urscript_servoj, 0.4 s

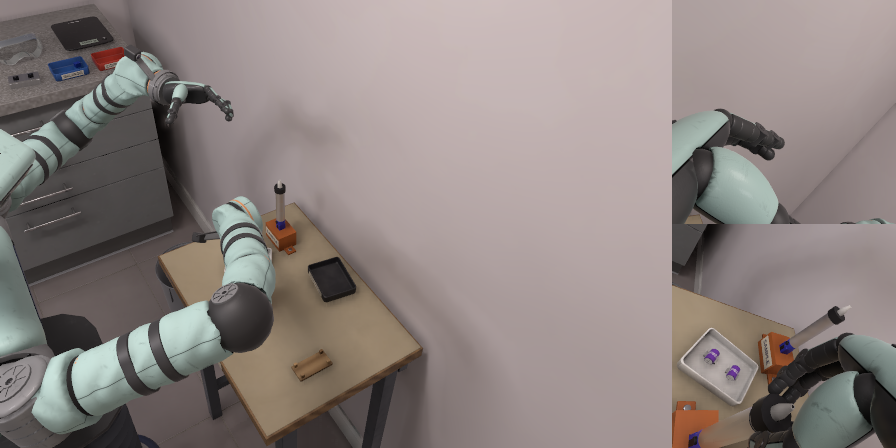R joints 115 47 -99 102 101 -44 45, 514 9 1004, 0 -2 -100, 64 77 -2, 30, tips 12 18 104, 20 60 105, 5 61 106. L joints 69 59 -16 108 -83 51 -119, 470 75 1316, -31 -95 -4, -95 31 -3, 81, tips 13 10 103, 18 -89 104, 3 -89 105. Torso joints 224. Base. Camera 173 -765 1905, 42 58 -70, 84 -55 5
servoj([2.0129, 0.8290, -1.7316, 1.7733, 1.7565, -0.7755, 0.7871]) # right
rq_move(161) # right
set_thumb([0.012, 0.018, 0.104]) # right
set_index([0.020, 0.060, 0.105]) # right
set_middle([0.005, 0.061, 0.106]) # right
servoj([1.2107, 1.0332, -0.2837, 1.8844, -1.4468, 0.8961, -2.0717]) # left
rq_move(0) # left
set_thumb([0.013, 0.010, 0.103]) # left
set_index([0.018, -0.089, 0.104]) # left
set_middle([0.003, -0.089, 0.105]) # left
set_torso([0.224])
set_base([0.000, 0.000, 0.0000])

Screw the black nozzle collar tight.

servoj([1.6797, 0.7106, -1.2953, 1.3852, 2.4621, -1.2999, -0.4544]) # right
rq_move(159) # right
set_thumb([0.013, 0.018, 0.104]) # right
set_middle([0.005, 0.060, 0.106]) # right
servoj([1.2048, 1.0318, -0.2824, 1.8850, -1.4447, 0.8955, -2.0764]) # left
set_torso([0.226])
set_base([0.000, 0.000, -0.0002])
